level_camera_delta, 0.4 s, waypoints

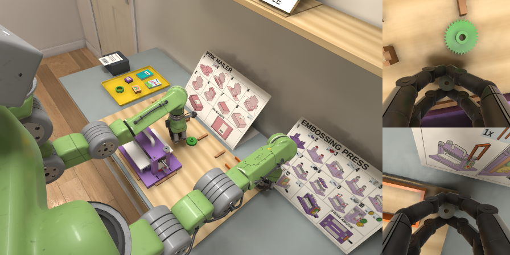R 362 855 491, 5 100 4, 81 -2 -59, 0, tips 19 -5 146, 18 6 146, -18 5 146, -18 -6 146. L 14 850 695, 6 100 4, 41 2 -91, 0, tips 19 5 146, 18 -6 147, -18 -4 146, -18 7 146. Base. Camera 895, 7 74 67, 100 -9 0

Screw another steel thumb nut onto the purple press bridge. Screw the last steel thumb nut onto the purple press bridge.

R487390500t500509496i500487494m500487494r500513494 L491402499500497501500t500490495i500514493m500513494r500487494 B500500500
